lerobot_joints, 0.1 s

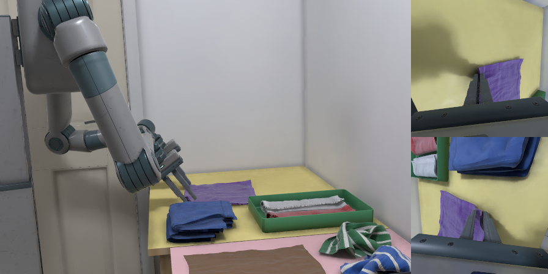R joints 18 17 -75 111 -14 -97 -2, 431 -37 789, 56 -13 -82, -79 21 -57, 20. L joints -7 21 -26 116 5 -67 -71, 485 168 787, 55 -15 -82, 79 -21 57, 4. Torso joints 866. Base. Camera -20 -1510 1267, 33 93 -17, 94 -34 -5
{"right_j1.pos": 17.6, "right_j2.pos": 16.8, "right_j3.pos": -75.5, "right_j4.pos": 110.6, "right_j5.pos": -14.0, "right_j6.pos": -97.2, "right_j7.pos": -2.1, "right_grip.pos": 16, "left_j1.pos": -6.8, "left_j2.pos": 20.7, "left_j3.pos": -26.1, "left_j4.pos": 115.9, "left_j5.pos": 4.7, "left_j6.pos": -66.6, "left_j7.pos": -71.5, "left_grip.pos": 3, "t1.pos": 865.7, "forward.pos": 0.0, "left.pos": 0.0, "turn_left.pos": 0.0}

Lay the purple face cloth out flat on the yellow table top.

{"right_j1.pos": 17.6, "right_j2.pos": 15.9, "right_j3.pos": -75.6, "right_j4.pos": 110.6, "right_j5.pos": -14.5, "right_j6.pos": -99.3, "right_j7.pos": -2.4, "right_grip.pos": 20, "left_j1.pos": -7.0, "left_j2.pos": 20.9, "left_j3.pos": -26.0, "left_j4.pos": 116.8, "left_j5.pos": 4.9, "left_j6.pos": -67.3, "left_j7.pos": -71.3, "left_grip.pos": 20, "t1.pos": 865.7, "forward.pos": 0.0, "left.pos": 0.1, "turn_left.pos": 0.0}
